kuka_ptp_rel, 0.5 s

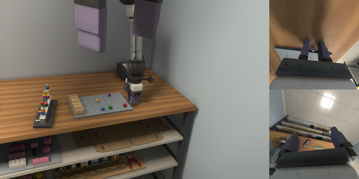R joints 76 21 -70 72 -107 99 -133, 632 -125 528, 0 0 -100, 0 -100 0, 94. L joints 23 55 -104 64 61 -13 -80, 188 512 16, 0 0 -100, 89 -47 0, 28. Torso joints 654. Base. Camera 855 -385 610, -54 73 -43, 78 62 8

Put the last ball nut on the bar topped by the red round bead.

L: PTP_REL {A1 0.06, A2 -0.01, A3 -0.12, A4 -0.07, A5 0.20, A6 0.07, A7 -0.13}
L: GRIP(0.0)
